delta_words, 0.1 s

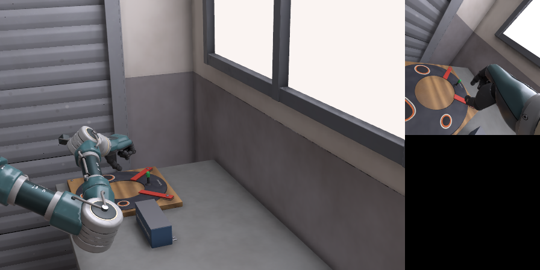R -259 628 1573, 22 89 41, 42 -46 78, 18, tips 15 24 124, 15 70 125, 6 44 74, -10 40 66, -22 39 59. Base. Camera 783, -1 33 94, 100 2 0

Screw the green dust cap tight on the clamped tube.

R left 1 near 3 tipaway 0 close 1t500500500i500500500m500500499r500500499l500500500 B500500500
